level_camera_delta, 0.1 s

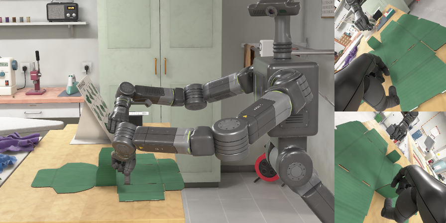R -192 494 2006, -18 96 -22, 4 -22 -98, 14, tips 17 26 106, 17 68 108, 6 43 74, -10 40 66, -22 39 60. L -133 527 1620, -11 98 19, 4 19 -98, 14, tips 18 -26 106, 17 -68 108, 6 -43 74, -10 -40 66, -21 -39 60. Base. Camera 581, 0 19 98, 100 1 0

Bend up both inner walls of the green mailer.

R524516541502499495499t500500500i500500500m500500500l500500500 L528527472499501491501t500500500i500500500m500500500r500500500l500500500 B500500500
